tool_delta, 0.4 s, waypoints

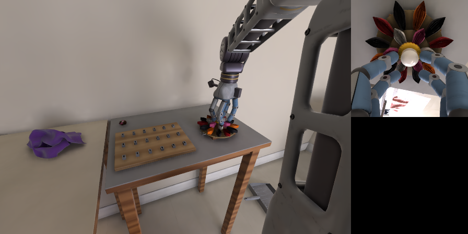R 189 274 508, 0 100 1, 81 -1 59, 33, tips 19 -25 147, 18 24 147, -18 24 147, -18 -24 146. Base. Head -19 28. Camera 344, 0 47 88, 100 0 0

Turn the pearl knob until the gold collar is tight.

R505513500500500395501t500500499i500500500m500500500r500500500 B500500500
